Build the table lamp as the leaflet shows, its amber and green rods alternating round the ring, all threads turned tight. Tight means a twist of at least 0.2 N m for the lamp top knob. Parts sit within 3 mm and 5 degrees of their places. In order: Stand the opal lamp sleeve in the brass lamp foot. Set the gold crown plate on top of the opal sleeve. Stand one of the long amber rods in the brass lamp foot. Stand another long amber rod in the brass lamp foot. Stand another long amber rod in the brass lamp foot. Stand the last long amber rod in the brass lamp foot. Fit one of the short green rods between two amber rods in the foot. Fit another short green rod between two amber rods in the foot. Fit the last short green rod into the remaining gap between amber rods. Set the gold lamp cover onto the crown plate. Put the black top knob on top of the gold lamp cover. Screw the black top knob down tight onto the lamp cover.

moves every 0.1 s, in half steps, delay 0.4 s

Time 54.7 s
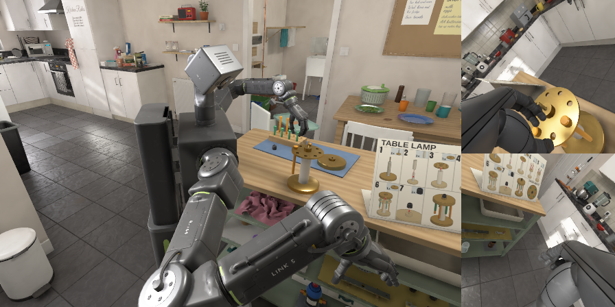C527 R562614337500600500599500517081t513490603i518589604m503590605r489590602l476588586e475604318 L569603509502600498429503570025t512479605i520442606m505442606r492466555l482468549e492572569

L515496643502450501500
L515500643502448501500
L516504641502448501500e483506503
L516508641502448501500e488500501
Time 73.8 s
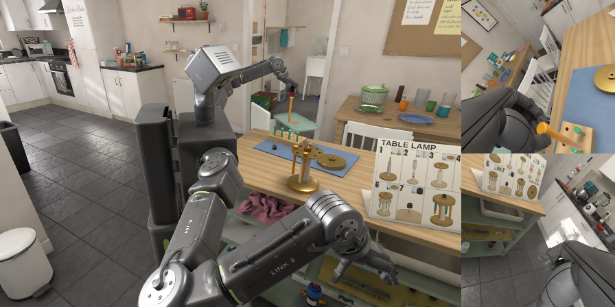C527 R562614338500600500599500517081t513490603i518589604m503590605r489590602l476588586e475604318 L578587584500600501401500487011t512473604i520448605m505450606r492465547l482465543e487570569

L514472365498542499500
L513476364497542501500e534470481
L513478364499540502500e535466477
L513482362497540501500e542466474
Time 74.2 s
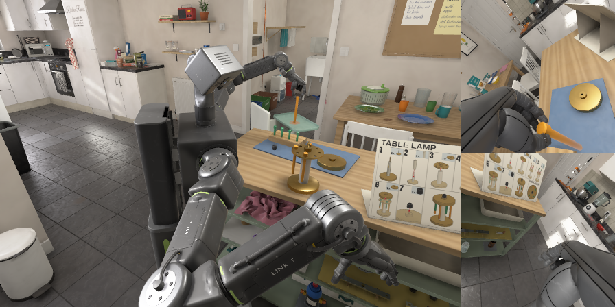C527 R562614338500600500599500517081t513490603i518589604m503590605r489590602l476588586e475604318 L581581561500600501401500510011t512473604i520448605m505450606r492465547l482465543e490566567

L513484362498540499500e547470472
L515488363498542499500e551474469
L515492363497542501500e555476464
L515496363497540501500e559476460
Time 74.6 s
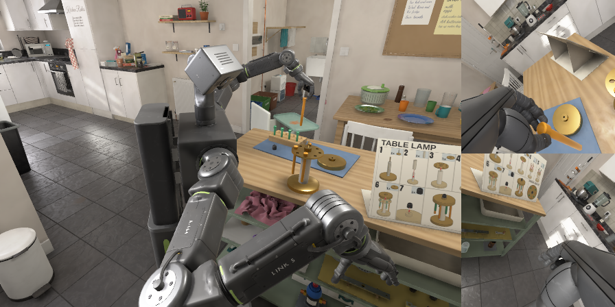C527 R562614338500600500599500517081t513490603i518589604m503590605r489590602l476588586e475604318 L584577539500600501406500533011t512473604i520448605m505450606r492465547l482465543e495560564

L513502362497540501500e561480456
L513510364498536499500e559482455
L513518368498530499500e558486455
L510530387498520499500e550492462
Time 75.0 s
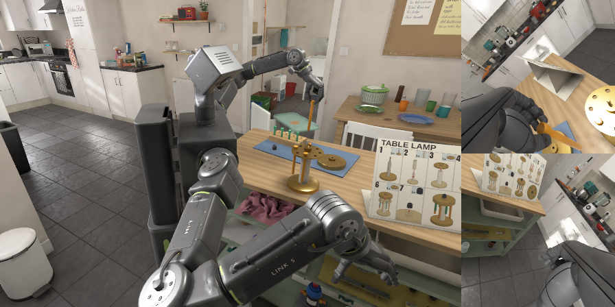C527 R562614338500600500599500517081t513490603i518589604m503590605r489590602l476588586e475604318 L587575516500600501416499554011t512473604i520448605m505450606r492465547l482465543e504556558

L508540410498512499500e539500470
L505540444e526506484
L501534471e514510494
L498522490497502501500e506508501
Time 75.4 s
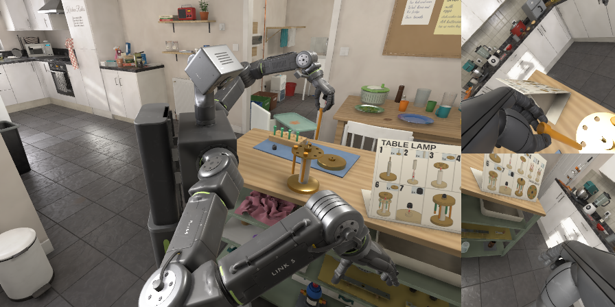C527 R562614337500600500599500517081t513490603i518589604m503590605r489590602l476588586e475604318 L589578494500600501427499569011t512473604i520448605m505450606r492465547l482465543e514553550

hold
hold
hold
hold
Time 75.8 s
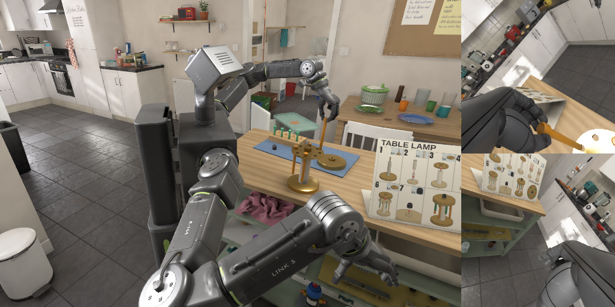C527 R562614337500600500599500517081t513490603i518589604m503590605r489590602l476588586e475604318 L590584486500600501429499570011t512473604i520448605m505450606r492465547l482465543e517554548

hold
hold
L498500504
L497500505
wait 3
L494500504499500497500
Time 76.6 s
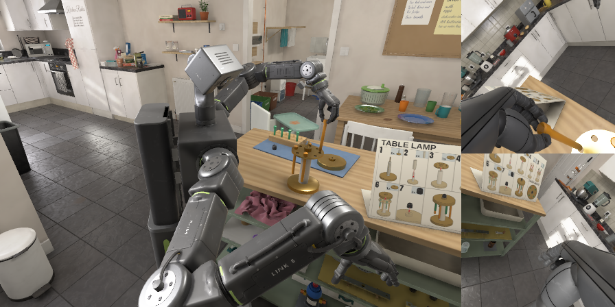C527 R562614337500600500599500517081t513490603i518589604m503590605r489590602l476588586e475604318 L590584486500600500429500571011t512473604i520448605m505450606r492465547l482465543e517554549

L492502503498500495500
L492508503
L494514504
L496518503
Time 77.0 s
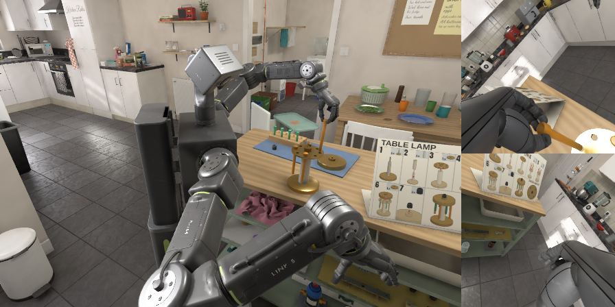C527 R562614337500600500599500517081t513490603i518589604m503590605r489590602l476588586e475604318 L590584487500600500429500571011t512473604i520448605m505450606r492465547l482465543e517554549

L498518504
hold
hold
hold
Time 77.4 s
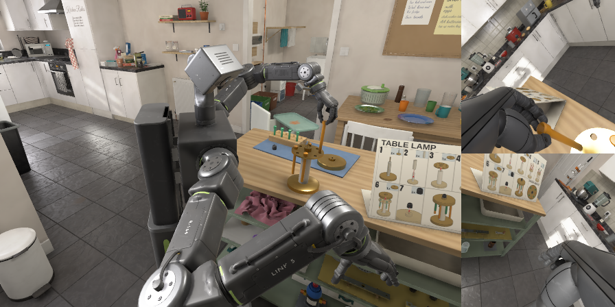C527 R562614337500600500599500517081t513490603i518589604m503590605r489590602l476588586e475604318 L589586487502600499429502571011t512473604i520448605m505450606r492465547l482465543e516555550

Lt502490497i498507498r500499499
hold
hold
L497508501
L497520501
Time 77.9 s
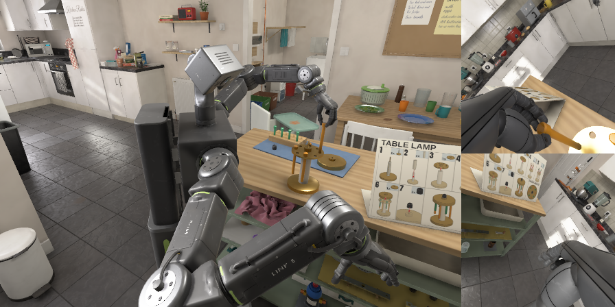C527 R562614337500600500599500517081t513490603i518589604m503590605r489590602l476588586e475604318 L589588487502600499429502571011t512473604i520448605m505450606r492465547l482465543e516556551

L497542501
L497564501e500516509
L496588503
L496602503
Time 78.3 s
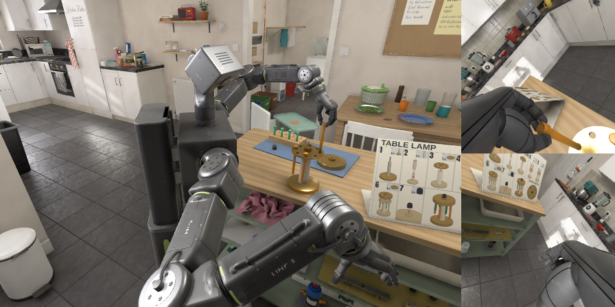C527 R562614337500600500599500517081t513490603i518589604m503590605r489590602l476588586e475604318 L589588487502600499429502571011t513473605i520448606m505450606r492464547l482465543e516556551

L496600503
L497590501t501493498i499505499m500503499
L496568500t500498500i500502500m500501500
L496546500t500501500i500499500m500499500
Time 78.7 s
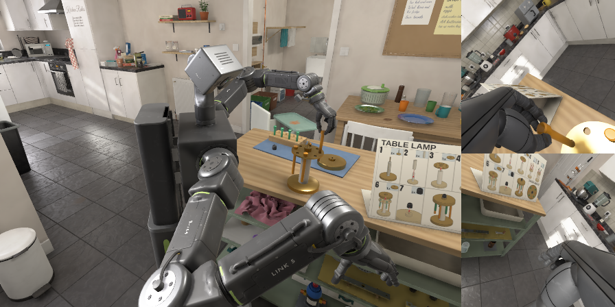C527 R562614337500600500599500517081t513490603i518589604m503590605r489590602l476588586e475604318 L589600487502600500429502571011t513473605i520448606m505450606r492464547l482465543e517560553

Lt500501500m500499500
L497510501t500502500i500498500m500498500
Lt500502500i500498500m500497500
Lt500504500i500495500m500494500r500501501l500501501
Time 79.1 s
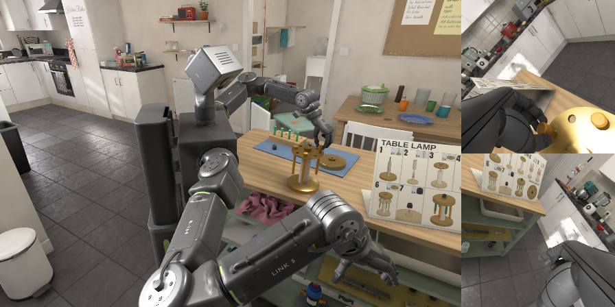C527 R562614337500600500599500517081t513490603i518589604m503590605r489590602l476588586e475604318 L589615487502600499429502571013t513474605i520448606m505450606r492464547l482465543e518565554

Lt500503500i500497500
Lr500502505l500502504
Lm500500499r500501504l500501503
Li500501499
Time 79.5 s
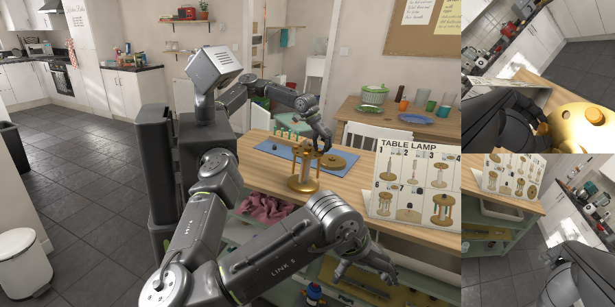C527 R562614337500600500599500517081t513490603i518589604m503590605r489590602l476588586e475604318 L589617487502600499429502571017t512476605i520445606m505447606r492464547l482465543e518566554

L496496503r500500502l501500504e499492497
L496488503
L497476501r500500502
L498456504
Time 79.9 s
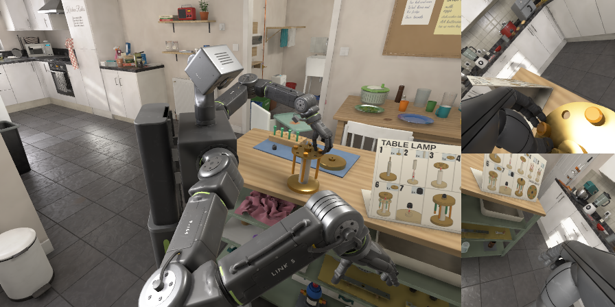C527 R562614337500600500599500517081t513490603i518589604m503590605r489590602l476588586e475604318 L589617487502600499429502571023t512478605i520443606m505443605r492466551l482467546e518566554

L499438511500498500500t500501499i500498500m500498500r500500502
L500430533501494498500
L499434562500490500500t500501500r500500502
L501448594500482500500e453496528
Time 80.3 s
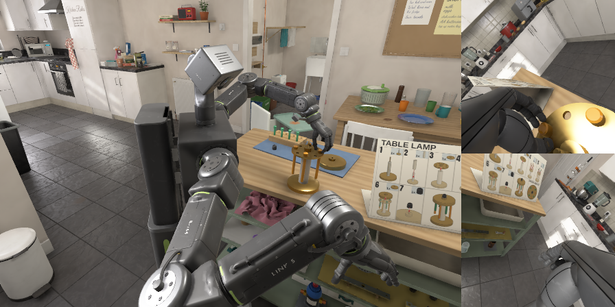C527 R562614337500600500599500517081t513490603i518589604m503590605r489590602l476588586e475604318 L589615487502600499429502571022t512478605i520444605m505444605r492466553l482467550e517564554

L501464618500474500500e446504534
L502482634500466500500e442510536
L501494640500464500500e445518536
L501506640501462503500e451522532
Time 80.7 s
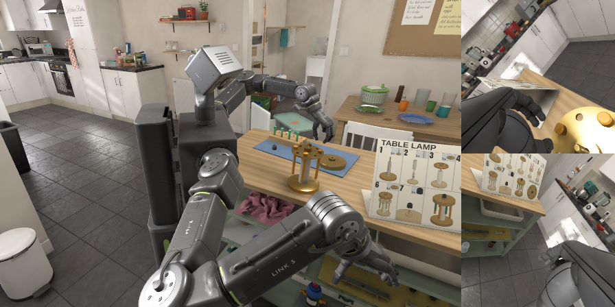C527 R562614337500600500599500517081t513490603i518589604m503590605r489590602l476588586e475604318 L589604493502600500427502568025t512479604i520442605m505442605r492466555l482467550e513563557

L501512640501462503500e456524527
L501520640502462501500e462524524
L503524641502462501500e464522520
L502530639502462501500
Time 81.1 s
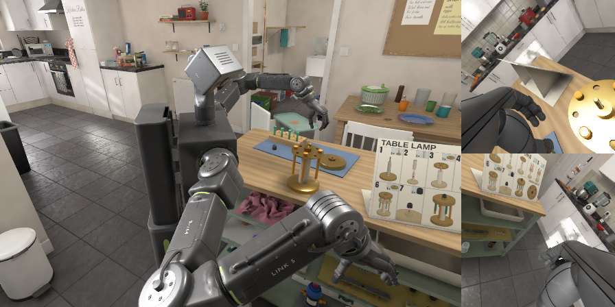C527 R562614338500600500599500517081t513490603i518589604m503590605r489590602l476588586e475604318 L590601512502600499417502555025t512479605i520442605m505442605r492466556l482467550e505564562

L502534639502462501500
L503540637502462501500
L503544637502462501500
L503550632502460501500
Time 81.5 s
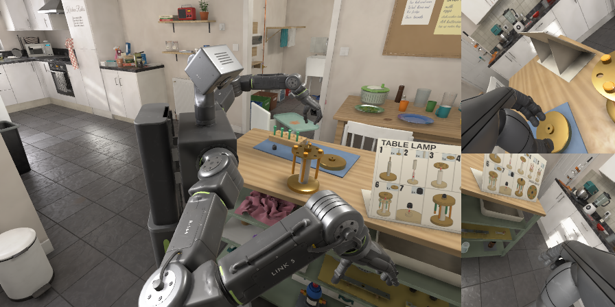C527 R562614338500600500599500517081t513490603i518589604m503590605r489590602l476588586e475604318 L591604539501600499406501533025t512479605i520442605m505442605r492466556l482467550e497569567

L502554630502462501500e501516503
L502562625502464501500e511516501
L501568616503468499500e513518500
L500572596503474499500
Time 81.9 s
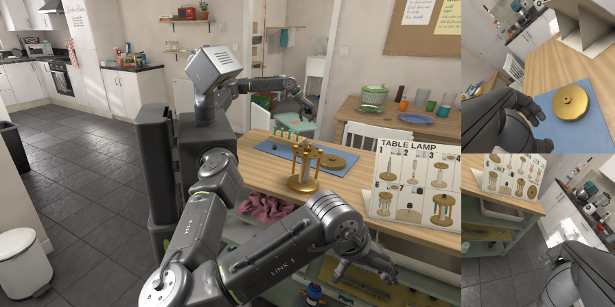C527 R562614338500600500599500517081t513490603i518589604m503590605r489590602l476588586e475604318 L592611562500600499401500512025t512479605i520442605m505442605r492466556l482467550e495574569

L500570573503482499500
L500558547
L499544524
L498526508
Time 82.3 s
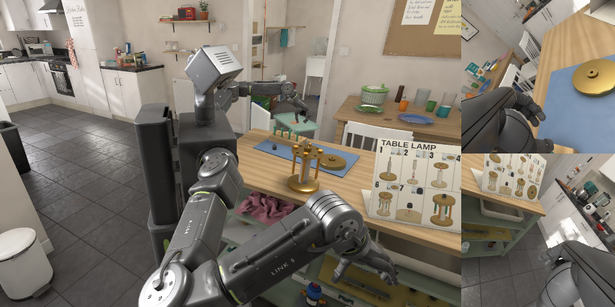C527 R562614338500600500599500517081t513490603i518589604m503590605r489590602l476588586e475604318 L592621582500600499400500492025t512479605i520442605m505442605r492466556l482467550e496577569

hold
hold
hold
hold
